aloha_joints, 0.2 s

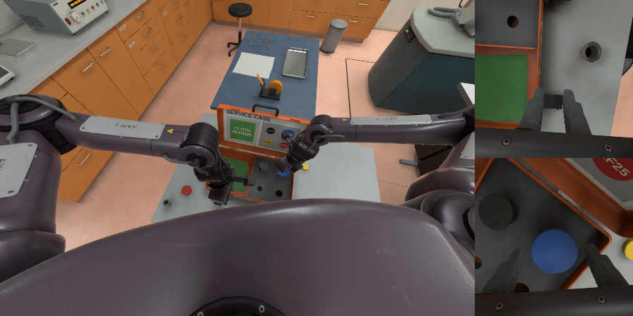R joints 82 66 -118 118 -53 -22 117, 366 -266 858, 11 4 -99, 30 -95 0, 75. L joints 84 20 -103 124 -71 -11 76, 271 -13 946, -7 -16 -98, -91 43 -1, 22. Torso joints 808. Base. Head -10 62. Camera 119 -13 1499, 46 -8 -88, -17 -98 0
[1.469, 0.341, -1.794, 2.159, -1.231, -0.197, 1.334, 0.20, 1.437, 1.159, -2.056, 2.059, -0.930, -0.377, 2.049, 0.68, 0.808, 0.000, 0.000, 0.000, -0.175, 1.081]

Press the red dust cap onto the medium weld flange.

[1.467, 0.342, -1.796, 2.158, -1.229, -0.199, 1.331, 0.20, 1.514, 1.167, -2.047, 2.108, -1.002, -0.343, 2.045, 0.68, 0.808, 0.000, 0.000, 0.000, -0.175, 1.082]
